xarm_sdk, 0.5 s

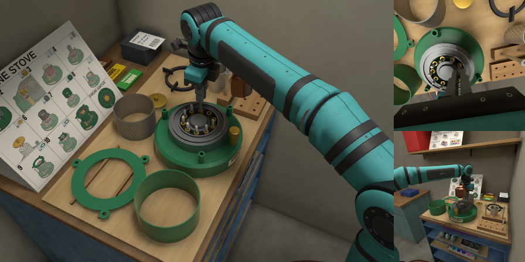R 494 -442 169, 0 0 -100, -25 -97 0, 6. Camera 366 248 827, 13 -64 -75, -98 -20 0
arm.set_servo_cartesian([494.1, -442.5, 169.3, -179.9, -0.1, -14.7])
arm.set_gripper_position(50)

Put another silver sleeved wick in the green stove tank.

arm.set_servo_cartesian([493.7, -443.0, 133.1, -180.0, -0.2, -14.7])
arm.set_gripper_position(3)
